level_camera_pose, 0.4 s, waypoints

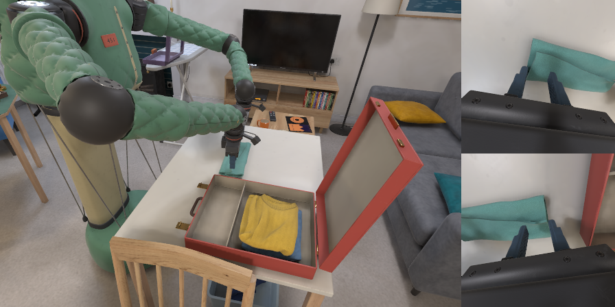R 31 603 821, 2 99 12, -13 12 -98, 38. L 70 603 1035, -2 99 -12, -16 -13 -98, 38. Base. Camera 668, 2 57 82, 100 -3 0
R508651455502599512487512402038 L518651509498599488484487402038 B500500500

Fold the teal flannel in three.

R508651456501599510509510401032
